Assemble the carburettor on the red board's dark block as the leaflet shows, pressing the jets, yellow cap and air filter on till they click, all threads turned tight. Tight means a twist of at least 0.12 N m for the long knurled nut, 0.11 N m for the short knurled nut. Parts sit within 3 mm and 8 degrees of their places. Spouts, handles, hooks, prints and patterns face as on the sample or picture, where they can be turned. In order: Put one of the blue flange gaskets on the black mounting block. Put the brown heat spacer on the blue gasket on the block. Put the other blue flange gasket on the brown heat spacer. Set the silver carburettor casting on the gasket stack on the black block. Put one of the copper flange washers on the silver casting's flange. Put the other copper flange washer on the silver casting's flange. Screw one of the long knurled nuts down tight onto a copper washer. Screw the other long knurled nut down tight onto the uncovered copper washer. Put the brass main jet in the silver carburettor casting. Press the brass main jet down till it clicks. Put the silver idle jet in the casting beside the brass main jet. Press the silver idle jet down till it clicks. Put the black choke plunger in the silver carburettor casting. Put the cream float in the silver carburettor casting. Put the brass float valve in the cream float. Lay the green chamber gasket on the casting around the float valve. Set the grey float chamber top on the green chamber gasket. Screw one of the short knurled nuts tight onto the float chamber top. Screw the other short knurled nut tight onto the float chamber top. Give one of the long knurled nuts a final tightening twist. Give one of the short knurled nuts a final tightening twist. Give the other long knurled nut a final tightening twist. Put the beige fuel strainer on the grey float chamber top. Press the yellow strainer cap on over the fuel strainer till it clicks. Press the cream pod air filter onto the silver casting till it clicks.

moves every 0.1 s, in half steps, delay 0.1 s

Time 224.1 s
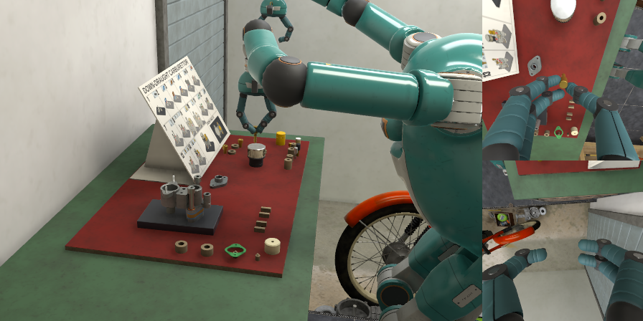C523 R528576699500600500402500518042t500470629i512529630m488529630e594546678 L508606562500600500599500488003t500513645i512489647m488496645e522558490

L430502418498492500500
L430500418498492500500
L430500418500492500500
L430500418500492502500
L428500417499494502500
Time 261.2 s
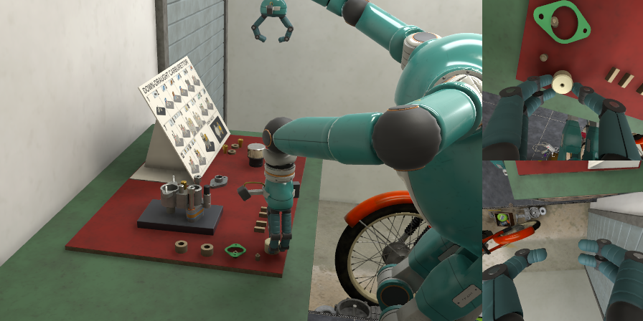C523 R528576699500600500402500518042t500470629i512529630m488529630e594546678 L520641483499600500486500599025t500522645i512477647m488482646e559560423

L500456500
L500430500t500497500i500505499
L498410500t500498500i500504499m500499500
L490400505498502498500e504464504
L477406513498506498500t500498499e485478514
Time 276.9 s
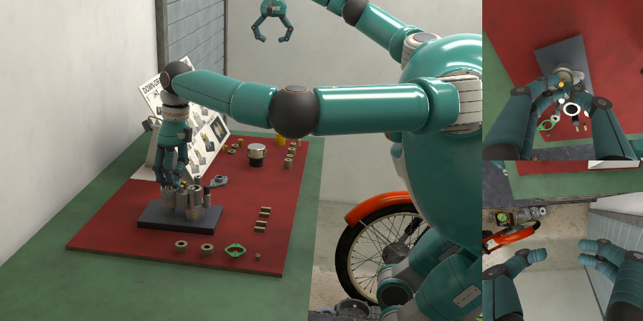C523 R528576699500600500402500518042t500470629i512529630m488529630e594546678 L463622515493600494549508587000t500509646i512487648m488496646e524567471

Lt500506499i500495499m500493500
Li500499499m500493501
Li500501499
Lt500501500
Li500502500
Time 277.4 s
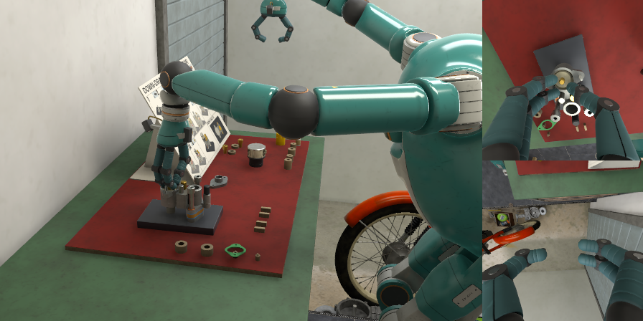C523 R528576699500600500402500518042t500470629i512529630m488529630e594546678 L463622515493600494549508587011t500515645i512485647m488488646e524567471

Lm500499500
hold
hold
hold
hold
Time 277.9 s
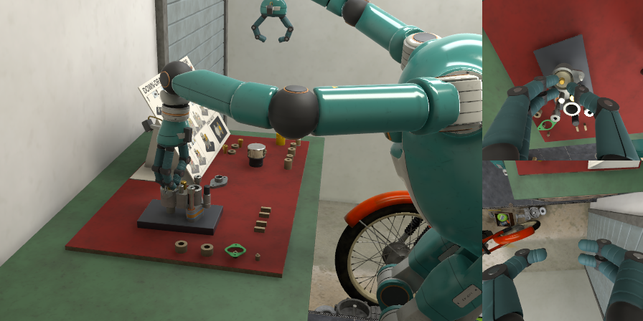C523 R528576699500600500402500518042t500470629i512529630m488529630e594546678 L463622515493600494549508587011t500515646i512486647m488487646e524567471

L502480498500494500500
L506462495500486500500
L513462489502466498500
L520476482506444495500
L522484478506434495500
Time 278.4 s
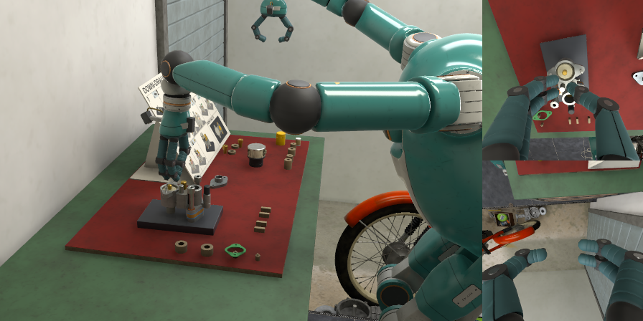C523 R528576699500600500402500518042t500470629i512529630m488529630e594546678 L465616513495600494532507595011t500515646i512486647m488487646e525564469

L522488478506432495500
L522488478506434497500
L522490478506438497500
L518494482506450497500
L511496489504466500500
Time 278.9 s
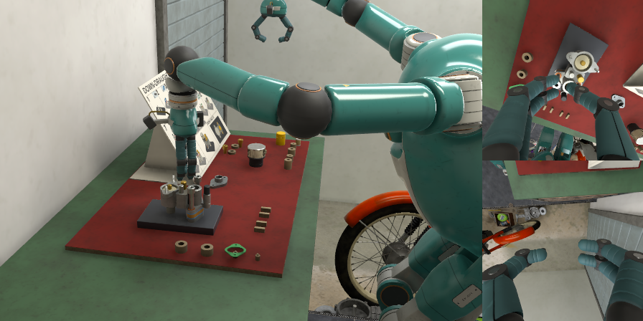C523 R528576699500600500402500518042t500470629i512529630m488529630e594546678 L471612507500600499472501596011t500515646i512486647m488487646e527563461

L504496496502484500500
hold
L500500500
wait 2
Lt500509503i500492502m500491503
Lt500525506i500472505m500471506
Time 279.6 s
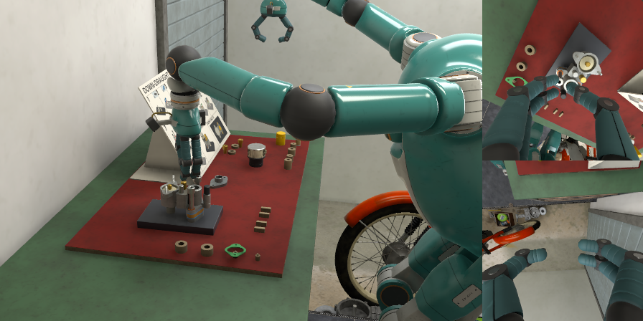C523 R528576699500600500402500518042t500470629i512529630m488529630e594546678 L472612506500600500462500593011t500515646i512486647m488487646e528563459

Lt500544504i500457503m500452503
Lt500550498i500454499m500449498
Lt500537495i500462495m500463495
Lt500523494m500480495
hold
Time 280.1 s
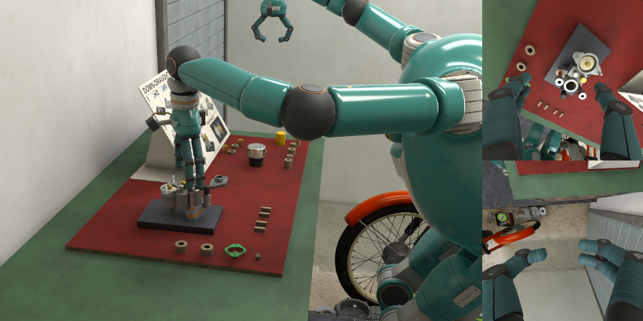C523 R528576699500600500402500518042t500470629i512529630m488529630e594546678 L472612506500600500462500593113t500566649i512438650m488434649e528563459

hold
L506502495500492500500t500496499i500503499m500503499
L509506491500484500500t500488500i500511500m500512500
L514510484502476502500t500488500
L520510480502468502500t500489500i500510500m500511500
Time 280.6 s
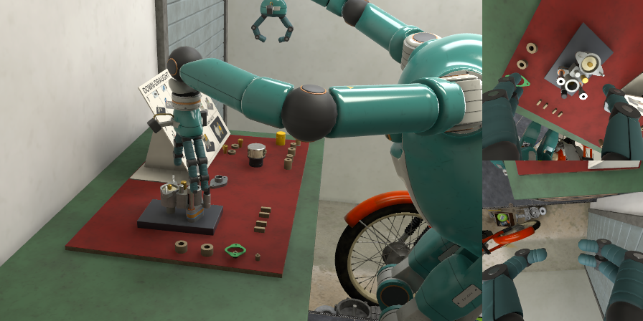C523 R528576699500600500402500518042t500470629i512529630m488529630e594546678 L473613505500600500457500590122t500570646i512431647m488431647e529563457

L523512475502462502500t500492499i500510499m500510499
L525514473502458500500t500494500i500510500m500511500
L527514471502454502500t500495500i500510500m500511500
L527516471502454502500t500494500i500511500m500512499
L527516471502456502500t500493500i500511497m500511495
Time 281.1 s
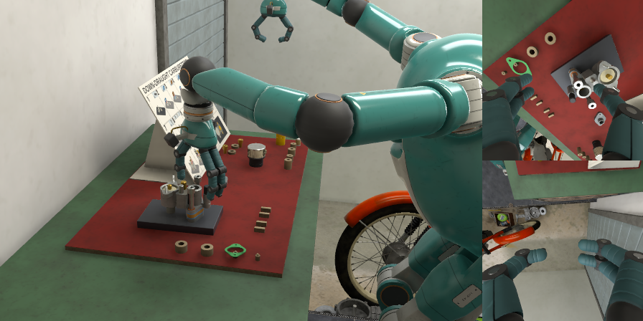C523 R528576699500600500402500518042t500470629i512529630m488529630e594546678 L479616499497600501427497569092t500557646i512447647m488448647e535564447

L527516473502456502500t500492500i500511493m500512490
L527516473502454502500t500492500i500512487m500513485
L527514471500454502500t500491496i500512486m500511488
L527514471500456502500t500491493i500511490m500511493
L527516473502456502500t500491490i500510495m500510498
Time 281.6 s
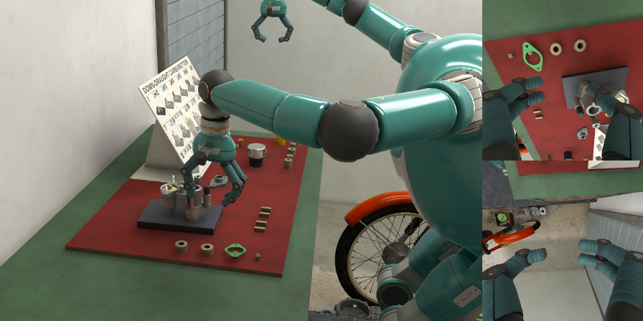C523 R528576699500600500402500518042t500470629i512529630m488529630e594546678 L487620491494600501406494532061t500546645i512466636m488468633e542563437

L523516475502454502500t500488487i500509499m500512500
L522516480500454502500t500489490i500511500m500505500
L520514484498456502500t500492494i500505500m500506500
L519516488500456500500t500494498i500505500
L513516491500454502500t500495500
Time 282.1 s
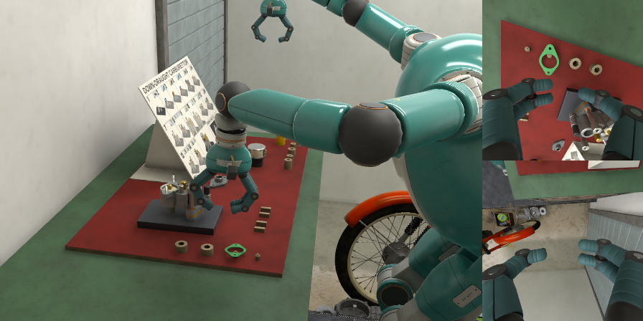C523 R528576699500600500402500518042t500470629i512529630m488529630e594546678 L493625485491600499401491491032t500530630i512480631m488480631e548562431

L511516495498454502500t500495500
L510514499498456502500t500493500
L508514501498456502500t500494500
L506516503498456502500t500495500
L507516505498454500500t500499499i500503499m500502499e489504509
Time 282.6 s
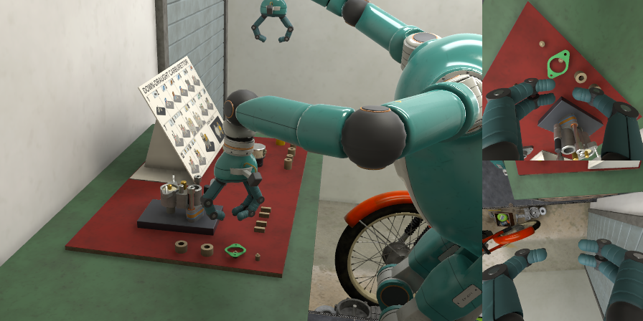C523 R528576699500600500402500518042t500470629i512529630m488529630e594546678 L496629483491599494414489450022t500521630i512482631m488482631e549563430

L505516506498454500500t500498500i500501500m500500499e489504509
L505514506498456502500e491506509
L505516506498456502500i500499500m500499500
L503516508498454500500
L505518508498454500500
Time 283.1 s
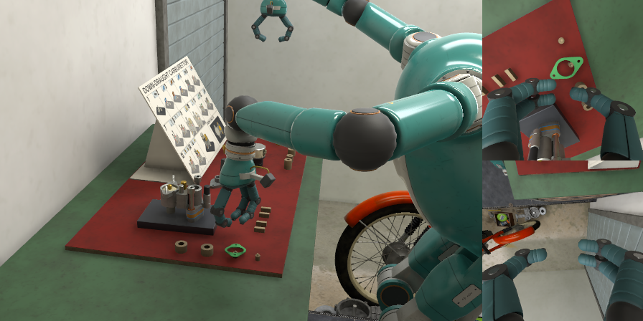C523 R528576699499600500402499518042t500470629i512529630m488529630e595546678 L498633485492599489442486420018t500518630i512483631m488483630e546565432

L503514506498456500500
L505514506498456500500
L505516506496456500500
L503520506496462500500
L503522506498468500500
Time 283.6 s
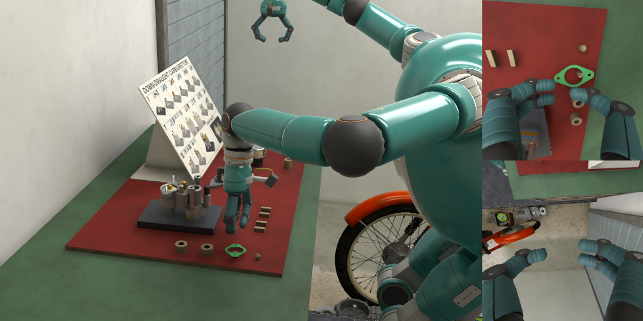C523 R528576699500600500402500518042t500470629i512529630m488529630e594546678 L499637486498599484481484403018t500518630i512483631m488483630e543569436

L502522502500482500500
L500520500500494500500
L500512500
hold
hold
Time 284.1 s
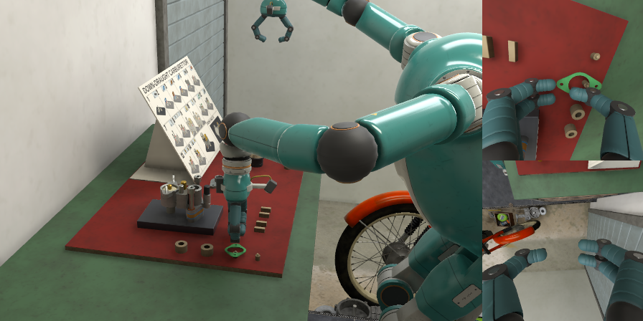C523 R528576699500600500402500518042t500470629i512529630m488529630e594546678 L499642487501599483496483402018t500518630i512483631m488483630e542572437

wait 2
L500508496500500502500
L499514492500498504500
L499516492
L500514496
hold
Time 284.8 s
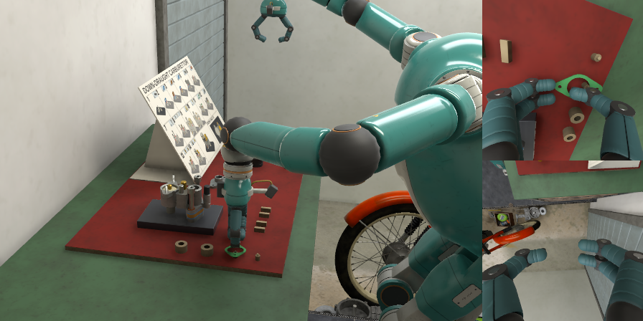C523 R528576699500600500402500518042t500470629i512529630m488529630e594546678 L499645486499599483497483402018t500518630i512483631m488483630e543573436

hold
hold
L500502500
L500504500
L500506498
L500508498
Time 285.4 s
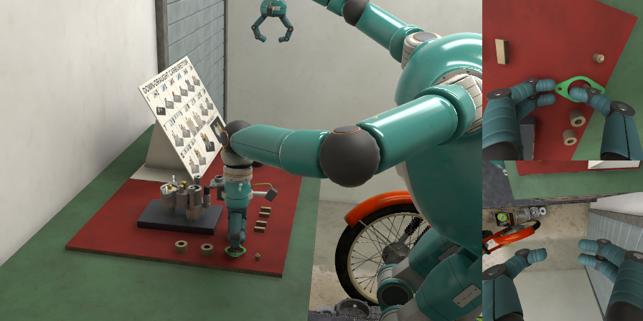C523 R528576699500600500402500518042t500470629i512529630m488529630e595546678 L499646486499599483497483401018t500518630i512483631m488483630e543574437

L500500500
hold
hold
hold
hold
hold
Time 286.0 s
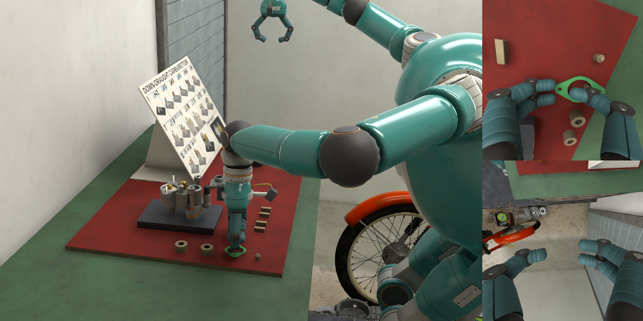C523 R528576699500600500402500518042t500470629i512529630m488529630e594546678 L499646485499599483497483402018t500518630i512483631m488483630e543574437

hold
L500502498
L500504498
L500506498t500501500
L500500500
Lt500501500
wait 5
L500502500
L500504500
L500506500
L500508500
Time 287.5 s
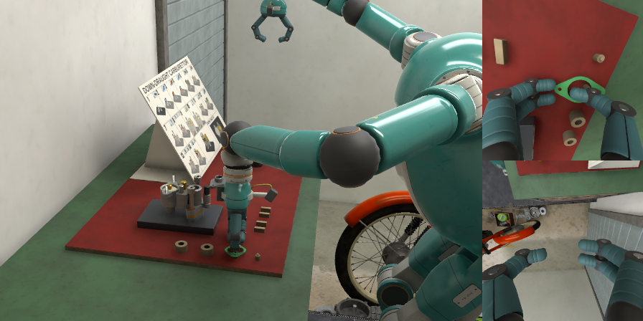C523 R528576699500600500402500518042t500470629i512529630m488529630e594546678 L499646485499599483497483402019t500519629i512483631m488483630e543574437

L500500500t500499501
hold
hold
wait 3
Lt500495499i500505500m500505500
hold
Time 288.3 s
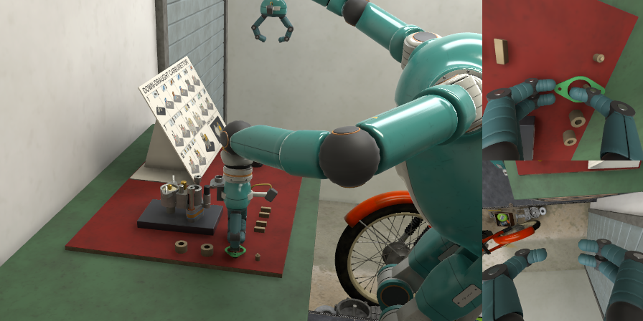C523 R528576699500600500402500518042t500470629i512529630m488529630e594546678 L499646485499599483497483402018t500518630i512483631m488483630e543574437

Li500505500
Lt500496500i500504500m500504500
Lt500500499i500501500m500501500
Lt500499499i500501499m500501499
Lt500499499i500502499m500501499
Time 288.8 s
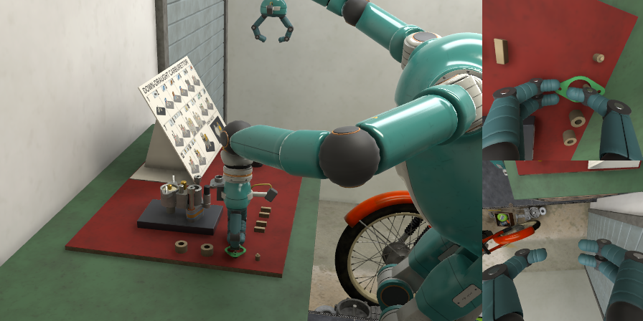C523 R528576699500600500402500518042t500470629i512529630m488529630e594546678 L499646485499599483497483402008t500514630i512489631m488488630e543574437

hold
Lm500501500
hold
Lt500499500m500501500
Lt500501501i500499501m500499501
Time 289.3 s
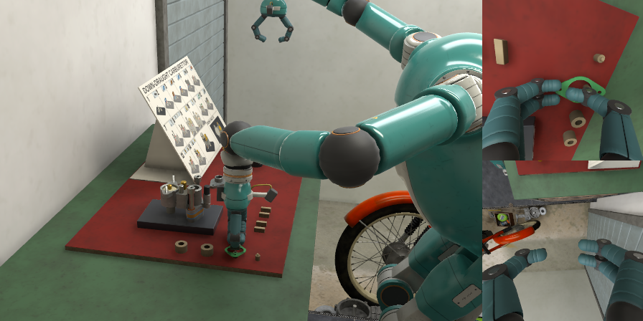C523 R528576699500600500402500518042t500470629i512529630m488529630e594546678 L499646485499599483497483401006t500513629i512490630m488489630e543574437

Lt500499500i500501500m500500501
Lt500499501i500499501
hold
Lt500506500i500492500m500494500
Lt500506500i500493500
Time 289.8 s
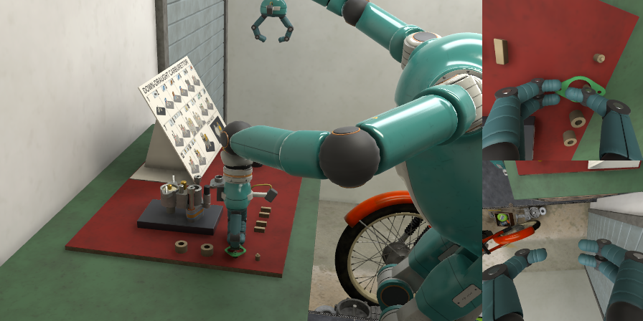C523 R528576699500600500402500518042t500470629i512529630m488529630e594546678 L499646485499599483497483401005t500512629i512490630m488489630e543574437

hold
Lt500503500
hold
hold
hold
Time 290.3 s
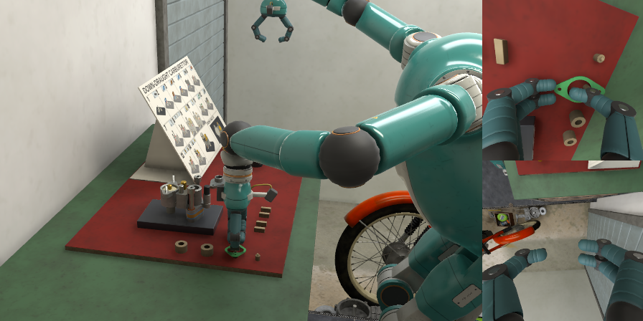C523 R528576699500600500402500518042t500470629i512529630m488529630e594546678 L499646485499599483497483402017t500518629i512483630m488483630e543574437

Lt500501501
hold
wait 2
Lt500497500i500502500m500502500
L500500500t500497498i500502499m500502499
L500502500496500500500t500493497i500505498m500505498
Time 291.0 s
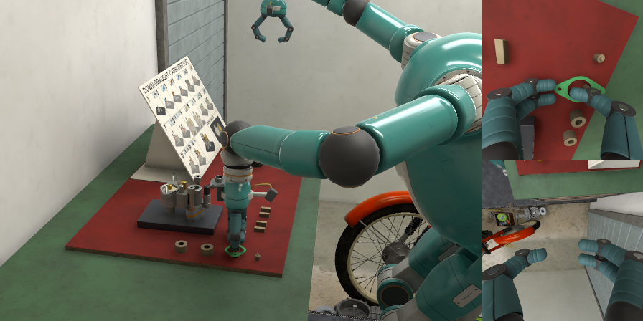C523 R528576699500600500402500518042t500470629i512529630m488529630e594546678 L499646486499599483497483402018t500518630i512483630m488483630e543574437

L500504502492500501500t500490494i500507496m500508496
Lt500491496
Lt500495498i500505498m500505498
Lt500506504i500496503m500495503
Li500495504
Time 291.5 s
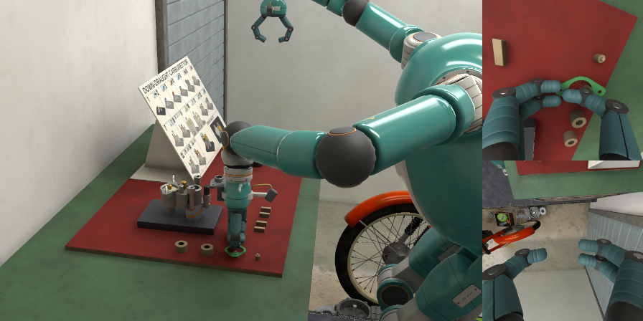C523 R528576699500600500402500518042t500470629i512529630m488529630e594546678 L499647486499598479497479402000t500508625i512491627m488491627e542574438

Lt500507504
hold
Li500498501m500499501
hold
L500502500
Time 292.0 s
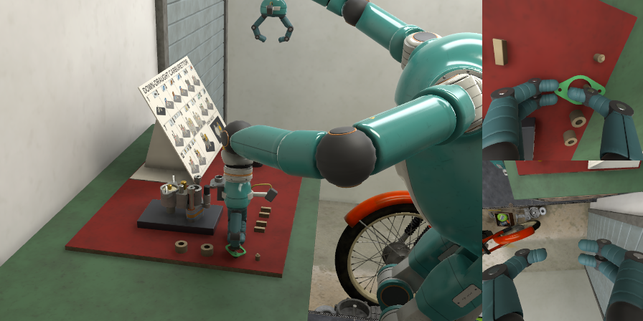C523 R528576699500600500402500518042t500470629i512529630m488529630e594546678 L499647486499598479497479402012t500515629i512487630m488486630e542574438

Li500498501
hold
L500504500i500498502
Li500498502
hold
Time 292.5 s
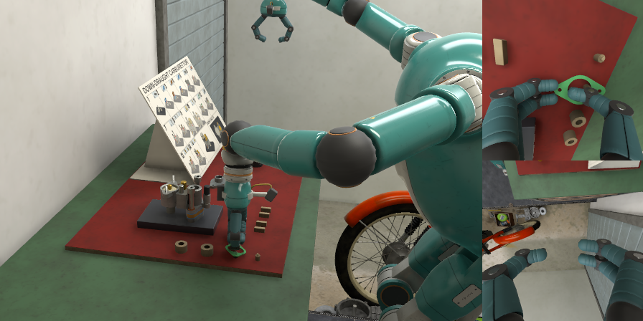C523 R528576699500600500402500518042t500470629i512529630m488529630e594546678 L499647486499598480497480402012t500516629i512486630m488486630e542574438

hold
Lt500499500i500499501
L500502498t500498499i500501500m500501500
hold
Lt500498499
Lm500501500
L500500500
